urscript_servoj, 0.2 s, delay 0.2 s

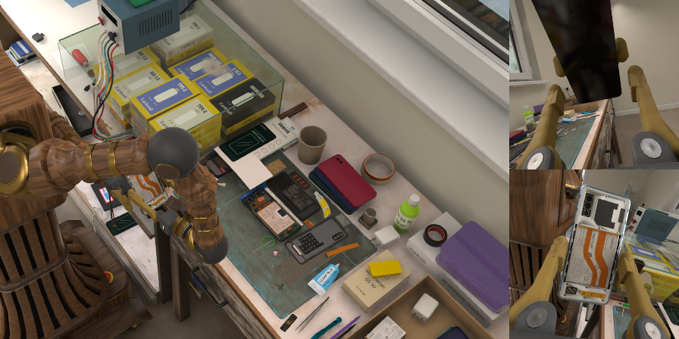R joints 131 39 -30 111 37 -98 4, 266 -308 217, -9 100 0, 100 9 0, 71. L joints 29 -5 98 82 21 -29 7, 265 -289 175, 7 -86 50, -100 -9 0, 90. Torso joints 302. Camera -170 -1094 1465, 42 44 -80, 78 -62 7
servoj([2.2925, 0.6822, -0.5228, 1.9349, 0.6543, -1.7151, 0.0754]) # right
rq_move(73) # right
servoj([0.5087, -0.0804, 1.7103, 1.4394, 0.3699, -0.5119, 0.1185]) # left
rq_move(26) # left
set_torso([0.302])

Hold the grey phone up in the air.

servoj([2.2914, 0.6829, -0.5218, 1.9343, 0.6542, -1.7159, 0.0752]) # right
rq_move(102) # right
servoj([0.5235, -0.1118, 1.7067, 1.4157, 0.3907, -0.5030, 0.1049]) # left
